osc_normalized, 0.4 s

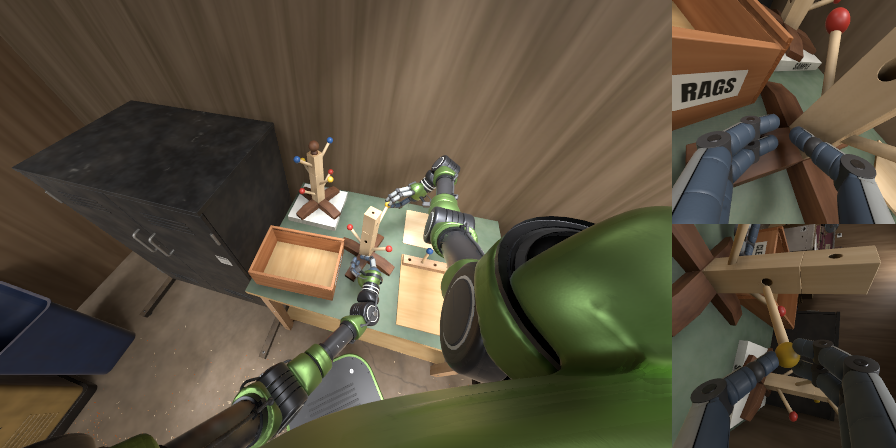R 585 -448 211, 5 96 -29, -6 29 95, 11, tips 0 -13 144, 12 17 146, -12 15 145. L 467 -272 62, 91 -10 -40, 10 -89 45, 10, tips 0 14 145, 12 -13 147, -12 -13 147. Camera 100 -28 882, 56 -21 -80, -36 -93 0

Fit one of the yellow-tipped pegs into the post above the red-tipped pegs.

[-0.008, 0.009, -0.001, 0.008, 0.006, 0.000, 1.00, 0.000, 0.000, 0.000, 0.000, 0.000, 0.000, 0.000, 0.000, 0.000, 0.000, 0.000, 0.000, 0.000, 0.000, 0.000, 0.73, 0.000, 0.000, 0.000, 0.000, 0.000, 0.000, 0.000, 0.000, 0.000]
